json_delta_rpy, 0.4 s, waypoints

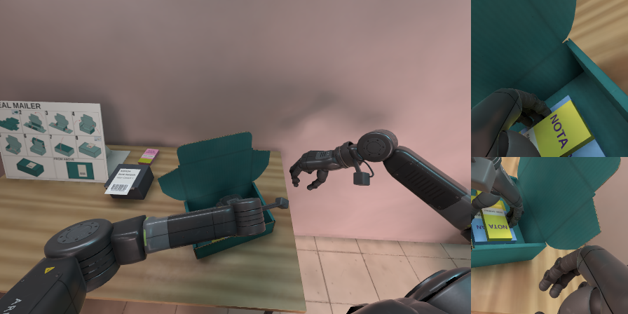R 372 -363 137, 6 6 -100, 72 69 8, 24, tips 15 27 124, 24 67 126, 6 66 125, -10 40 66, -21 39 59. L 387 -150 32, 0 0 -100, -100 1 0, 85, tips 15 3 124, 21 -96 125, 4 -98 126, -12 -99 121, -28 -104 103. Base. Camera 77 -32 612, 69 -25 -68, -34 -94 0

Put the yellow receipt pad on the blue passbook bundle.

{"right": {"position": {"x": 0.2, "y": -0.1, "z": -0.1}, "thumb": {"thumb_x": 0.3, "thumb_y": 0.5, "thumb_z": -0.4}, "index": {"index_x": 0.0, "index_y": -0.1, "index_z": 0.0}, "middle": {"middle_x": 0.0, "middle_y": -0.2, "middle_z": -0.1}, "ring": {"ring_x": 0.0, "ring_y": 0.0, "ring_z": 0.5}, "little": {"little_x": 0.3, "little_y": 0.0, "little_z": 0.0}}, "left": {"position": {"x": -2.1, "y": 0.3, "z": 49.6}, "rotation": {"roll": 0.0, "pitch": 0.1, "yaw": 0.0}, "grip": 0.88, "thumb": {"thumb_x": -0.8, "thumb_y": -0.6, "thumb_z": 0.1}, "index": {"index_x": 0.1, "index_y": -0.8, "index_z": 0.0}, "middle": {"middle_x": 0.0, "middle_y": 0.7, "middle_z": -0.8}, "ring": {"ring_x": 0.0, "ring_y": 2.6, "ring_z": 0.1}, "little": {"little_x": -0.1, "little_y": 5.1, "little_z": 3.2}}}
